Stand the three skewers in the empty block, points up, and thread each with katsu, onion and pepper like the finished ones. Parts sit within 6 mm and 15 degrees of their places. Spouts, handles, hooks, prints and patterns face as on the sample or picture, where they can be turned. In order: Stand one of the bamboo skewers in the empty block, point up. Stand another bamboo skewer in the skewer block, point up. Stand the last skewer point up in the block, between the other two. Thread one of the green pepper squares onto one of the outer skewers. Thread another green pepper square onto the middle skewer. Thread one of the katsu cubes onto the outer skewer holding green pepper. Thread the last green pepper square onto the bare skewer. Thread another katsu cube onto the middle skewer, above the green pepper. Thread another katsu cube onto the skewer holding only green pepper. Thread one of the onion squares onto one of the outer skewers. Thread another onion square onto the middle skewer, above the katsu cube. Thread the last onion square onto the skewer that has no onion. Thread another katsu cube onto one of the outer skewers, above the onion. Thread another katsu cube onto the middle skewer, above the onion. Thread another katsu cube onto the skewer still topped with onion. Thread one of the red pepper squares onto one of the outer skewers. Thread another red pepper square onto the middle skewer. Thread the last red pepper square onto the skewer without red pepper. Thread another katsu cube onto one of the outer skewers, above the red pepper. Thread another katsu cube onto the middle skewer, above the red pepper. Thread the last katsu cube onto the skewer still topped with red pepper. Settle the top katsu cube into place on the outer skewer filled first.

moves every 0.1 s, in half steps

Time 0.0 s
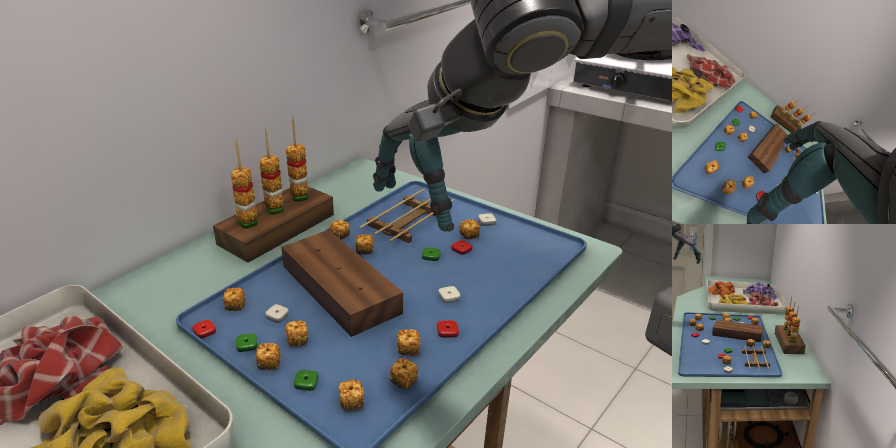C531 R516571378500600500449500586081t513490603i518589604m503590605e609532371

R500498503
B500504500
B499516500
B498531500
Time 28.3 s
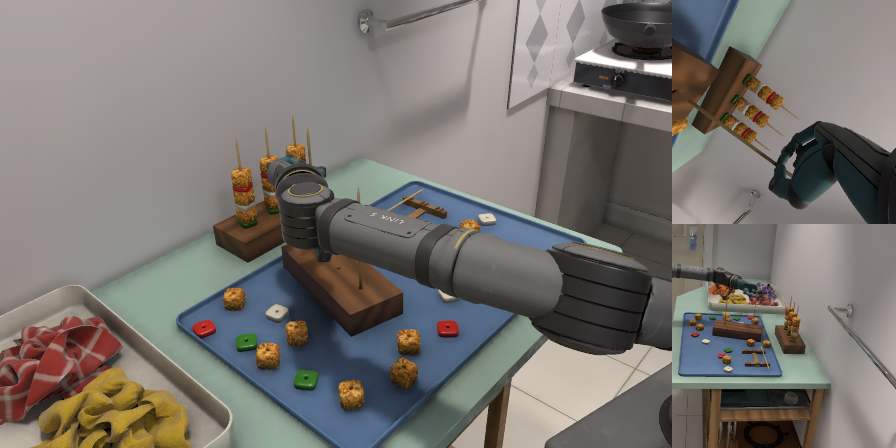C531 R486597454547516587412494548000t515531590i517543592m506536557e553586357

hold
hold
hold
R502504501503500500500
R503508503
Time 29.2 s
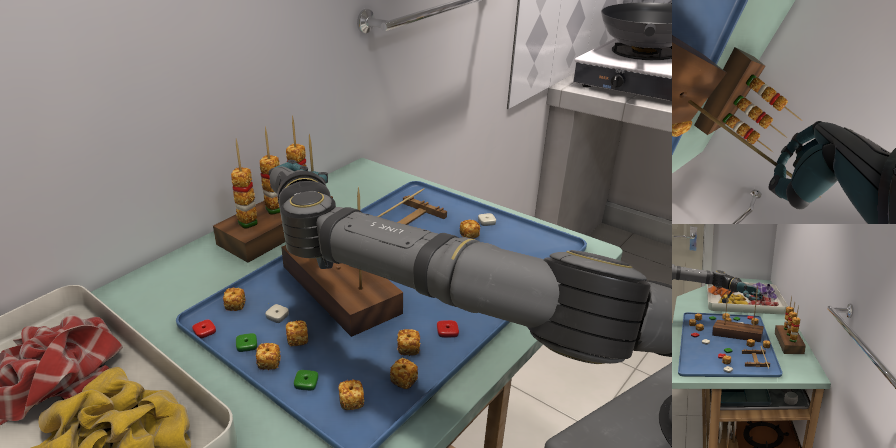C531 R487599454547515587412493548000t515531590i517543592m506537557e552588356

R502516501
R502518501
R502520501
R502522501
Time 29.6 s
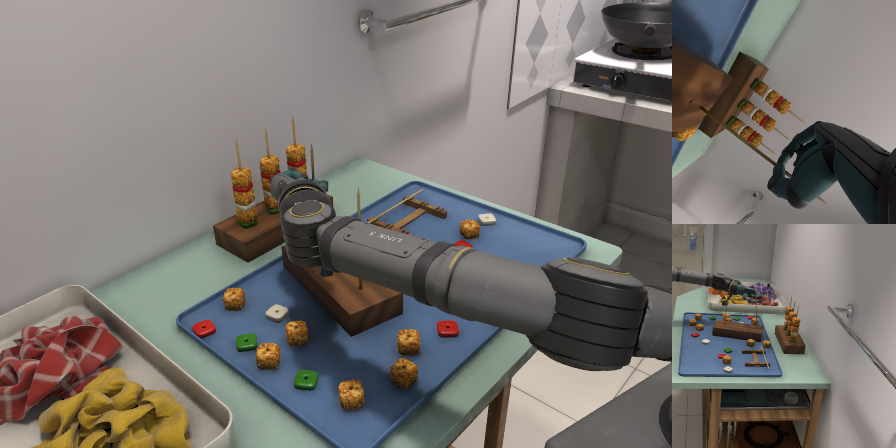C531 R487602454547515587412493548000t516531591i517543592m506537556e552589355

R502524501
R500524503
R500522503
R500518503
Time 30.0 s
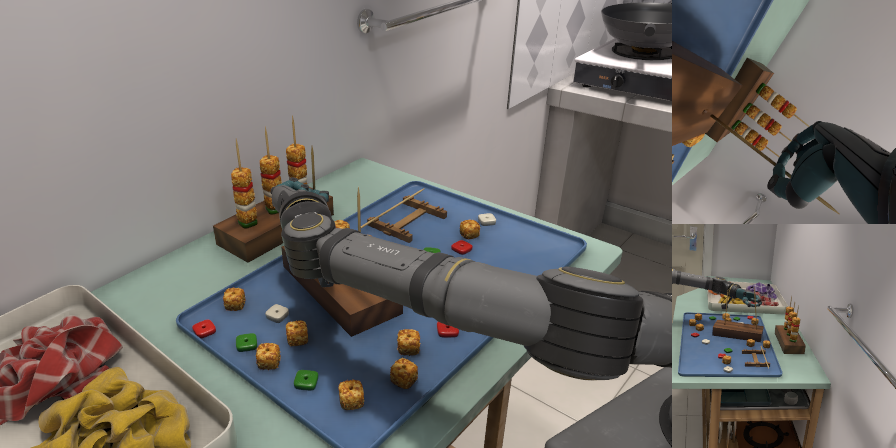C531 R487607454547515587412493548000t516531591i517543592m506537556e551591355

R502512501
R502508501
hold
hold
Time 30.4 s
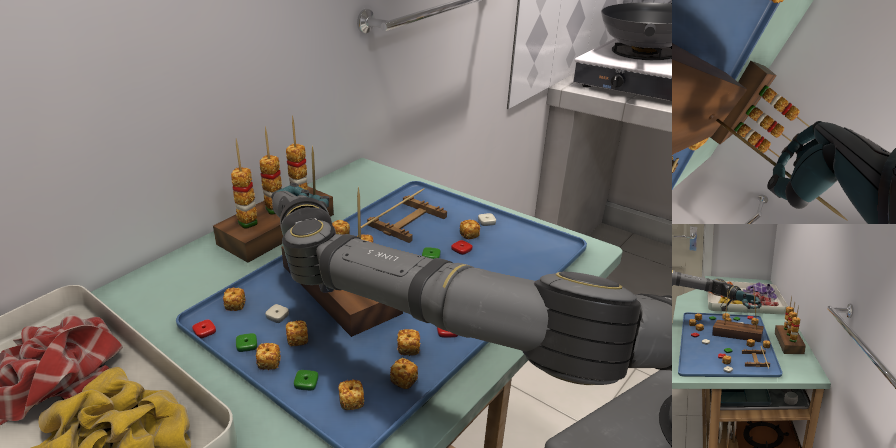C531 R487609454547515587412493548000t516531591i517543592m506537556e551592354

hold
R502492501
R502486501t499504498
R502480501497500500500
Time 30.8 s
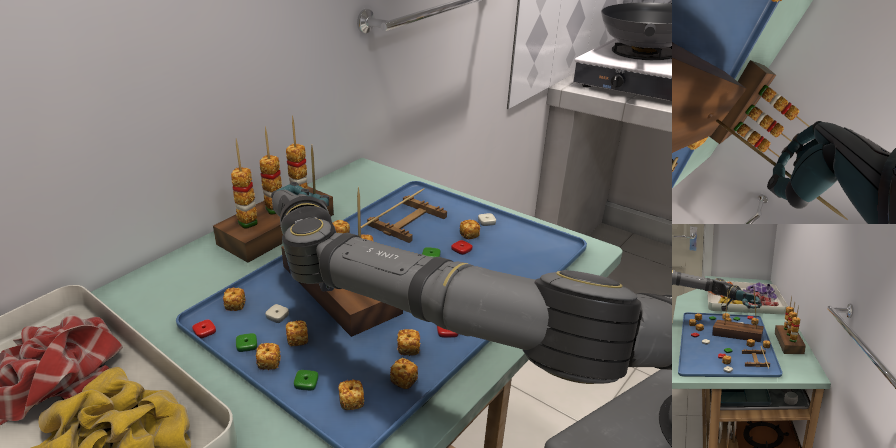C531 R487608454547515587412494548000t516531591i517543592m506537556e551592354

R500480503491500498500
R500482503486500498500
R502484501481500497500
R502490501480500496500
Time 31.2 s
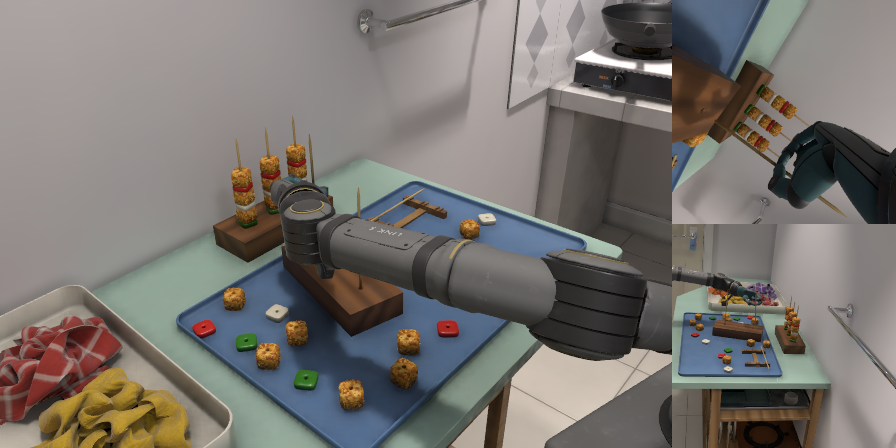C531 R487605454547521586412498548000t515531591i517543592m506537556e553586357

R502494501480500496500
R502498501484500497500
R502498501489500498500
hold
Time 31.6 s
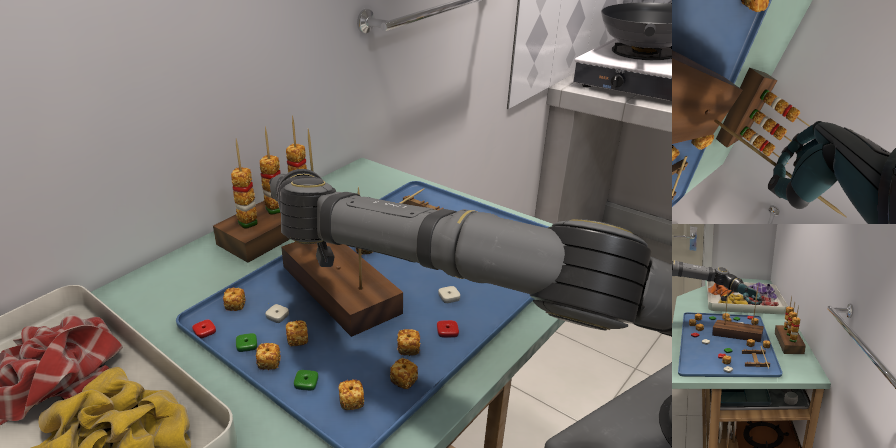C531 R487605454547529583412505548000t515531591i517543592m506537556e554582361

hold
hold
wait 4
R502502501503500503500
R502506501505500504500
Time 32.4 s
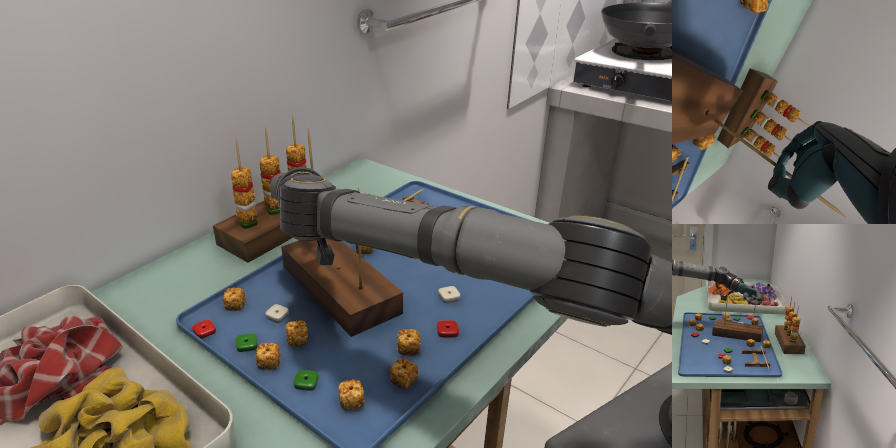C531 R487605454547529583412505548000t515531591i517543592m506537556e554582361

R502510501505500504500
R502512501503500503500
R500514500
R502514501
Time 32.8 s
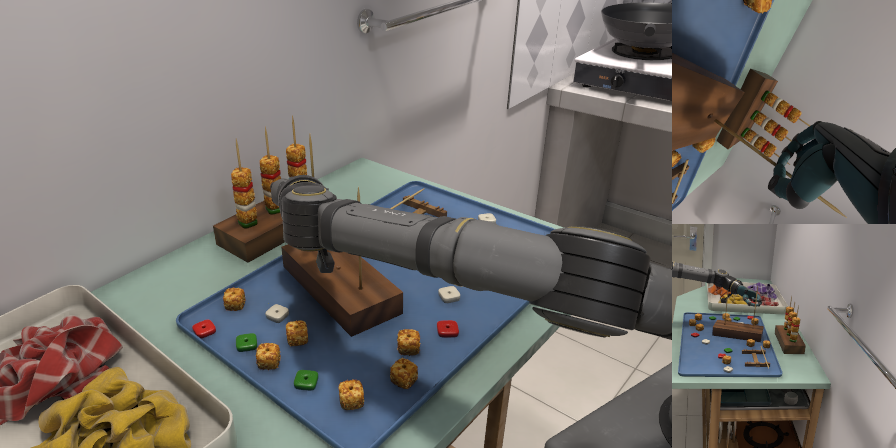C531 R487607454547528584412502548000t515531591i517543592m506537556e553584359

R502516501
R502516501
R502520501
R502522501
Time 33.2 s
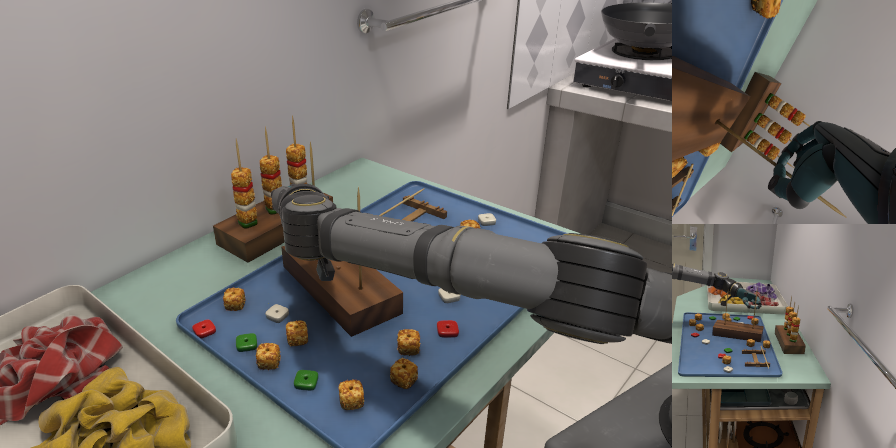C531 R487610454547528584412502548000t515531591i517543592m506537556e553585359

R502524501
R502522501
R502520501
R502516501
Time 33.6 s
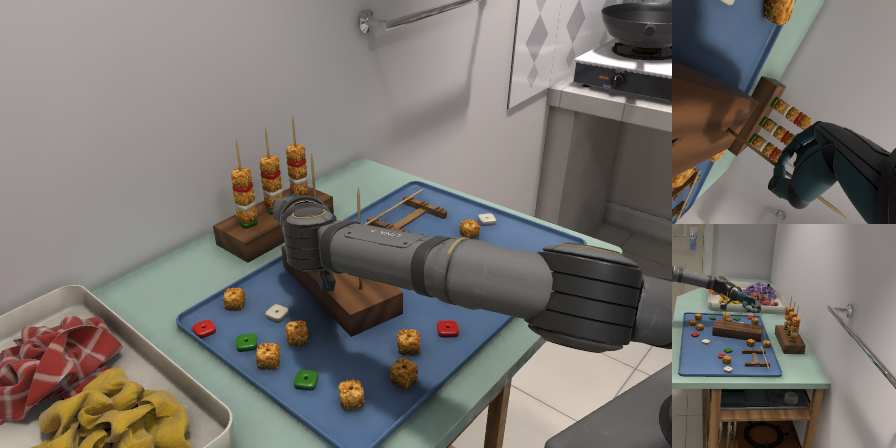C531 R487614454547528584412502548000t515531591i517543592m506537556e552587358

R502512501
hold
hold
hold
R502498501t500502499i500499499
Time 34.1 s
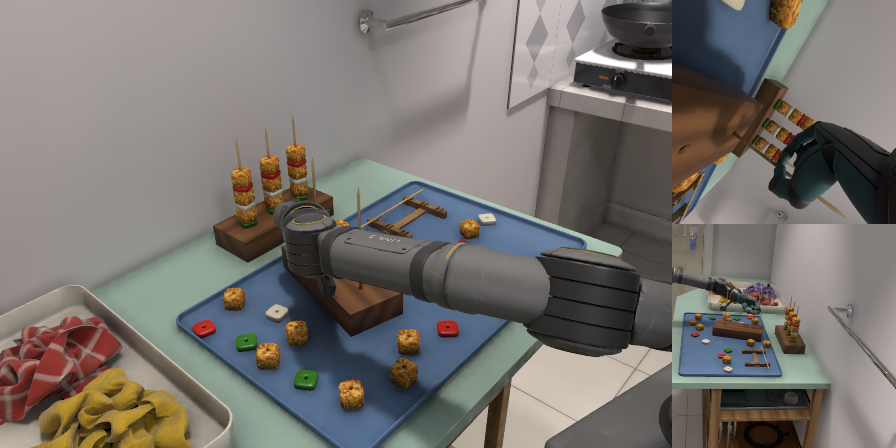C531 R487616454547528584412502548000t515531591i517543592m506537556e552588358

R500494500t501500500i500499500
R493492489t500499500i500501500
R488486477t500498500i500502500
R483476467497500503500t500497500i500503500
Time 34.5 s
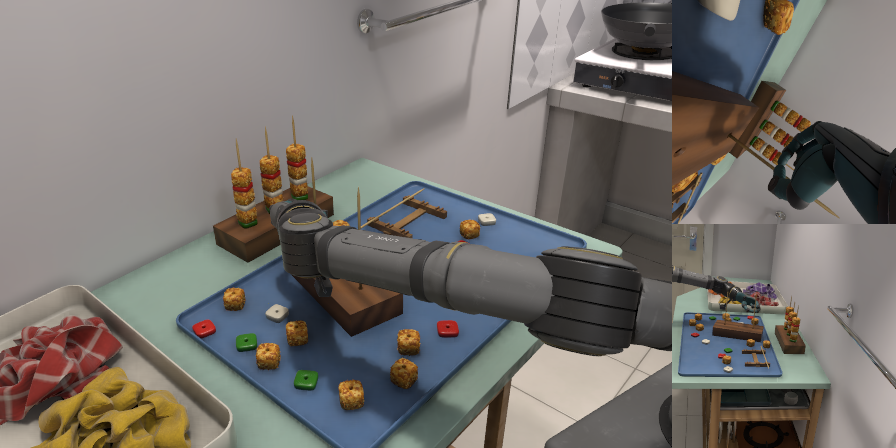C531 R485614451547528584412502548000t515530591i516544592m506537556e552587358

R483460467492500506500t500493500i499509500m500499502
R488432477483502514500t500493500i499510500m500499504
R498406493472504521500t500496500i499508500m500500505
R511390515461506527500i499504500m500500504
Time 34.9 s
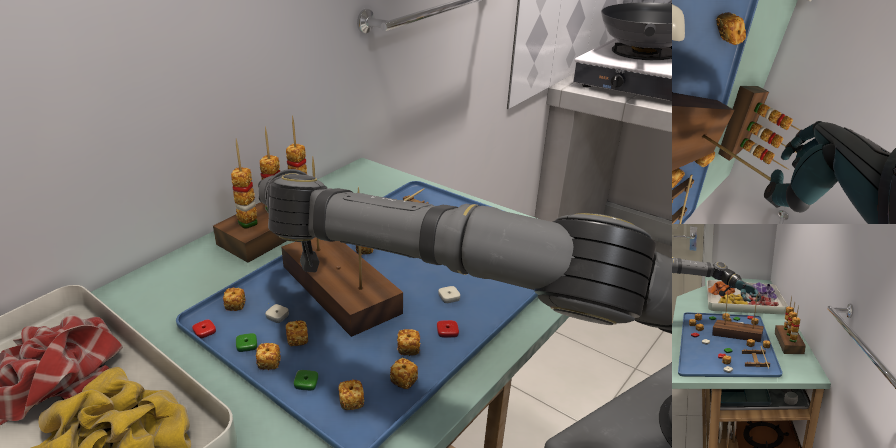C531 R483602447545543579413500549009t515523591i515554592m506537560e555581361

R524390534456506530500m500500503
R534406550451506532500
R541430559451506532500
R548462570453506531500
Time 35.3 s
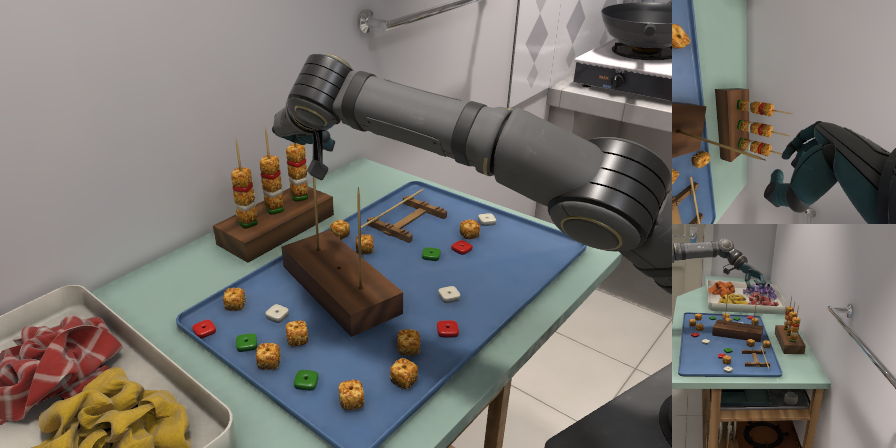C531 R489587455536572560415498553010t515524591i515555592m506536562e561570375

R553488580453508531500
R559520588454508529500
R561546592454508529500
R561570589458508527500
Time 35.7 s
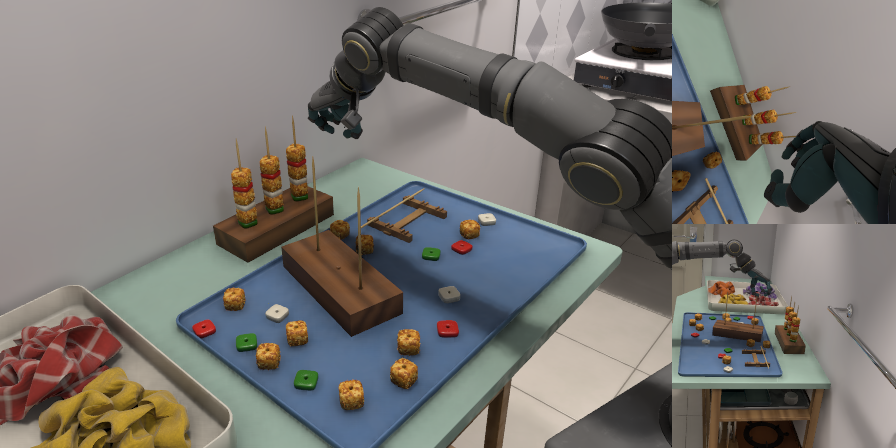C531 R499592470523591535419498558010t515524591i515555592m506536562e567566387

R556582585461510524500
R551590578465510523500e514512557
R550596574466510521500
R546602569468510522500
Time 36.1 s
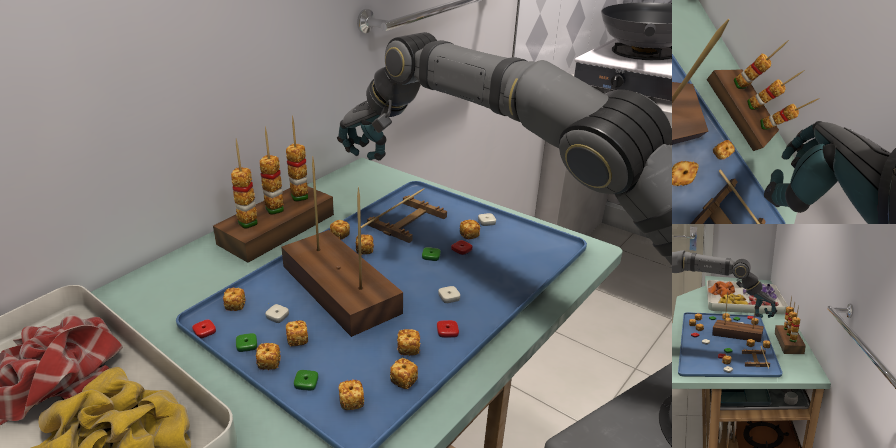C531 R507607481512598515422500563010t515524591i515555592m506536562e571567398

R545604565469510524500
R540602558472510523500
R538594551476510522500
R530576539482508518500
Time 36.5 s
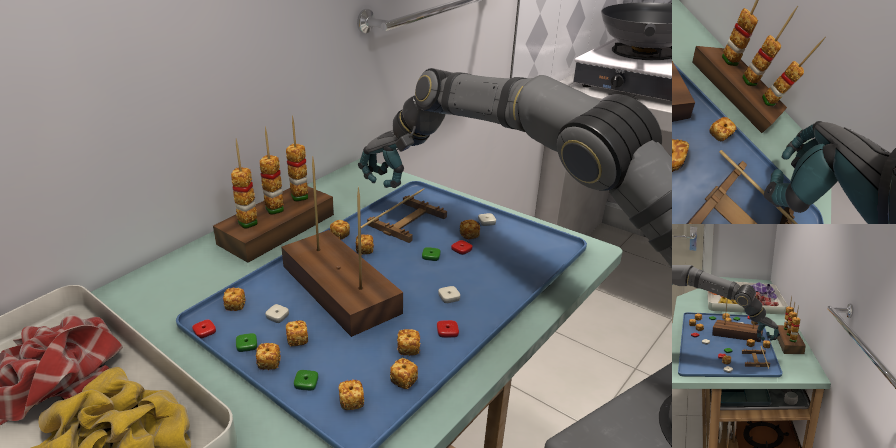C531 R515628492496600495427501568010t515524591i515555592m506536562e575572409

R523556525485506514500
R512530513492502509500
hold
hold
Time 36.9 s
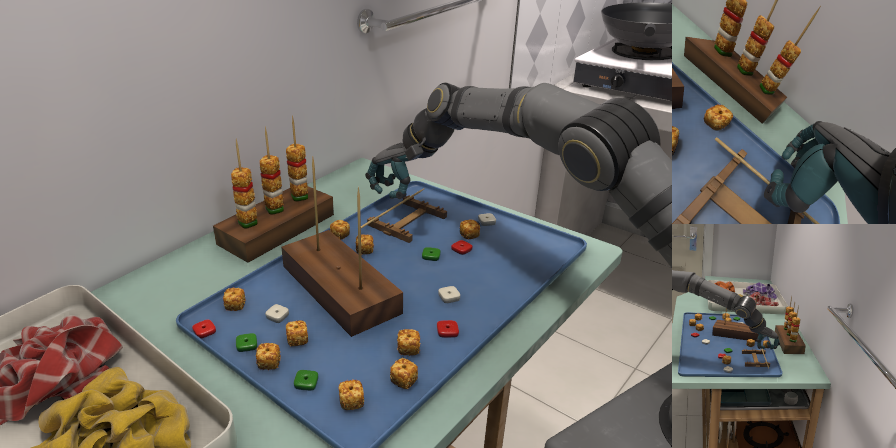C531 R517633495491599490428500569010t515524591i515555592m506536562e577575414

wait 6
R501500498
hold
hold
hold
R503508497
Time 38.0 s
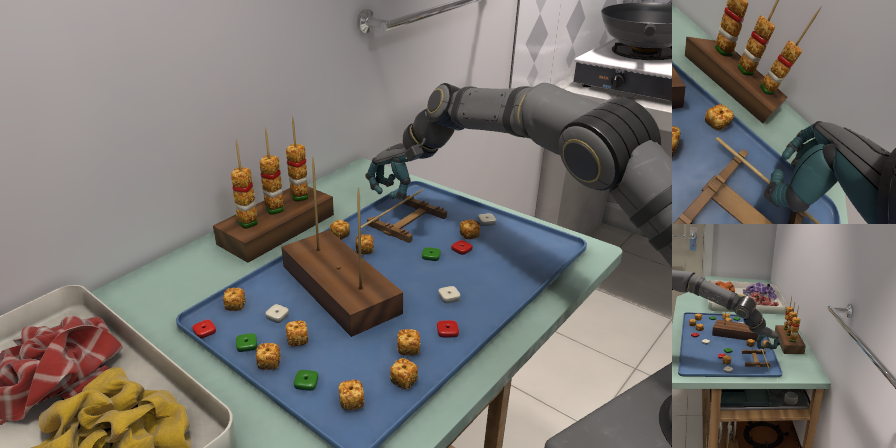C531 R517633494491599490428500569010t515524591i515555592m506536562e577575414

R505520494
R507530492
R505532494
R504526495
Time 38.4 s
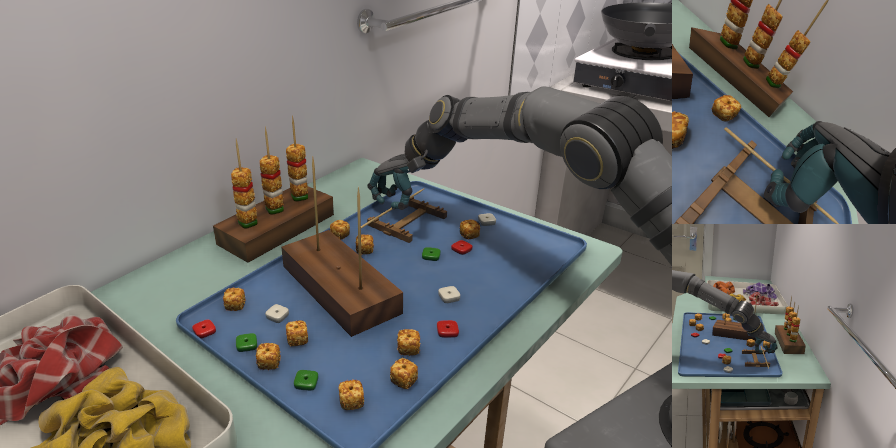C531 R518638493491599490428500569010t515524591i515555592m506536562e577574413

R503520497
R503510500
hold
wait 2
Rt500505500i500495500
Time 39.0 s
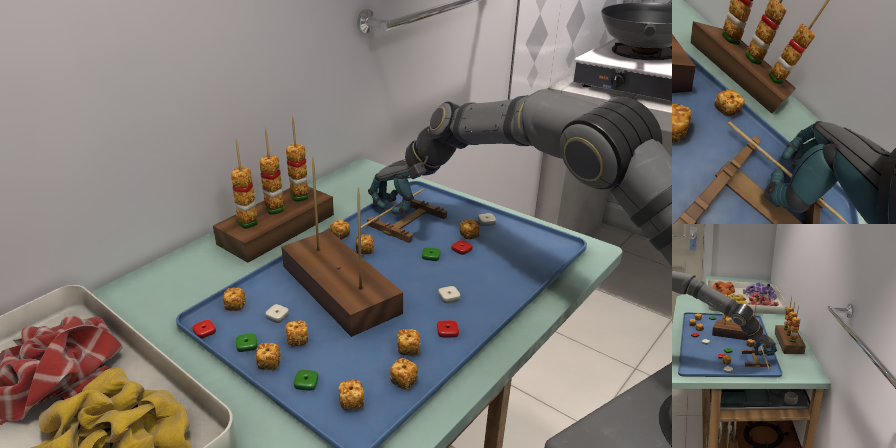C531 R518640493491599490428500569010t515524591i515555592m506536562e577574414

hold
Ri501495500
Ri501495500
Rt500501500i501495500
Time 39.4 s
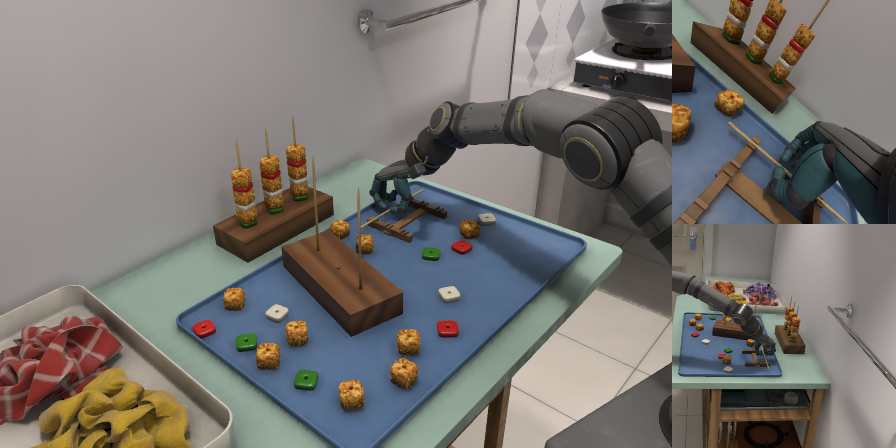C531 R518640493491599490428500569003t515528591i515550592m506536562e577574414

Rt500501500i501495500
Rt500503500i501495500
Rt500504500
Rt500505499i500498499
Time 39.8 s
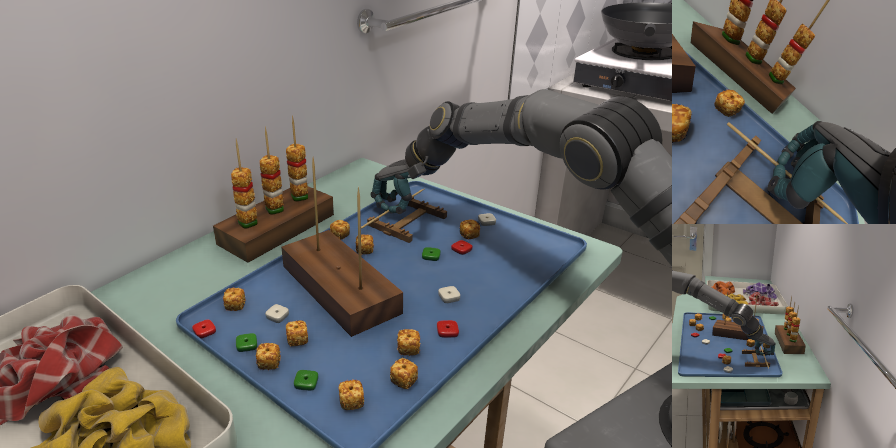C531 R518640493491599490428500569000t515530591i517543592m506536562e577574414

Rt500500499
Rt500502498i500496497m500500499
Rm500500497
hold
